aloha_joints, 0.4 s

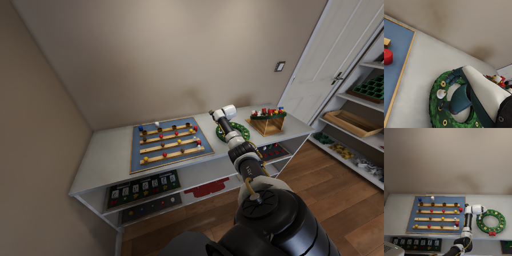R joints 36 47 49 23 -59 25, 475 -717 893, 0 0 -100, 64 -77 0, 48, tips 15 15 125, 24 78 126, 6 78 126, -10 42 59, -22 40 54. Torso joints 359. Base. Camera 71 -64 1473, 58 -52 -63, -66 -75 2
[0.632, 0.828, 0.848, 0.394, -1.024, 0.433, 0.50, 0.015, 0.015, 0.125, 0.024, 0.078, 0.126, 0.006, 0.078, 0.126, -0.010, 0.042, 0.059, -0.022, 0.040, 0.054, 0.359, 0.000, 0.000, 0.000]

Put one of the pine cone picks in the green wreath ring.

[0.546, 0.762, 1.173, 0.263, -1.263, 0.681, 0.67, 0.015, 0.007, 0.124, 0.024, 0.086, 0.125, 0.007, 0.087, 0.125, -0.010, 0.040, 0.064, -0.022, 0.040, 0.058, 0.359, 0.000, 0.000, 0.000]
